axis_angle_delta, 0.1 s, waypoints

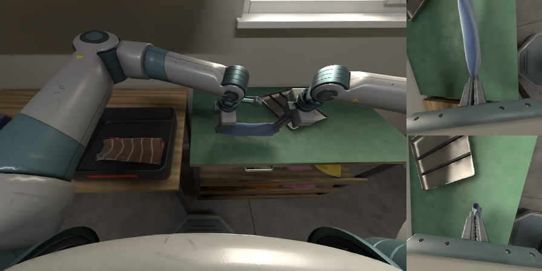R 535 -330 108, 31 0 -95, -95 -1 -31, 4. L 533 -80 108, 31 0 -95, -95 -1 -31, 4. Base. Head 0 52. Camera 131 0 552, 61 0 -79, 0 -100 0

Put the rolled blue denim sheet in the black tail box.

right position: -0.1 0.0 0.1; rotation: 0.92 0.40 -0.06 0.2; gripper: 0.0
left position: 0.0 0.0 0.1; rotation: 0.45 -0.88 0.15 0.2; gripper: 0.0
base: 0.0 3.0 0.0
head: 0.2 0.0
